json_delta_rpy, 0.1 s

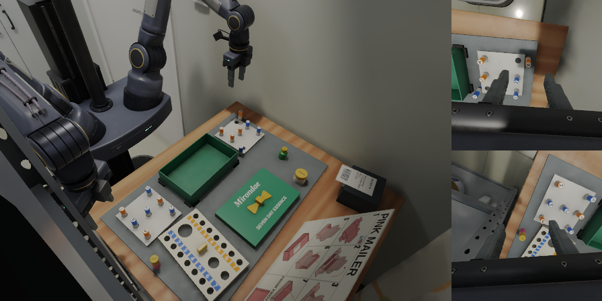R 495 -299 218, -1 0 -100, -45 89 0, 63. L 387 343 197, 0 0 -100, 0 100 0, 51. Base. Camera 902 -371 784, -41 53 -75, 77 64 3

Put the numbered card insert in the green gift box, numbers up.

{"right": {"position": {"x": 15.6, "y": 11.2, "z": -10.6}, "rotation": {"roll": 0.0, "pitch": 0.4, "yaw": 3.9}, "grip": 0.27}, "left": {"position": {"x": 8.8, "y": -1.9, "z": -10.4}, "grip": 0.26}}
